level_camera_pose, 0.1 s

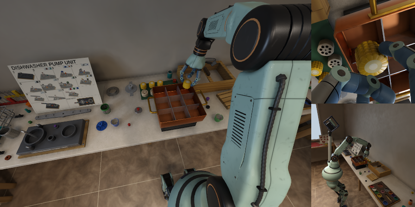R 188 473 493, -12 98 -18, -56 -21 -80, 46, tips 0 28 102, 28 16 150, -28 16 150. Base. Head -10 55. Camera 674, 0 82 57, 100 0 0
R547618373488598482444479420046t500500500i500500500m500500500 B500500500 E500500

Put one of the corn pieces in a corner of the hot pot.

R548622373488598482445479419042t500499500i498500500m503499500 E501500
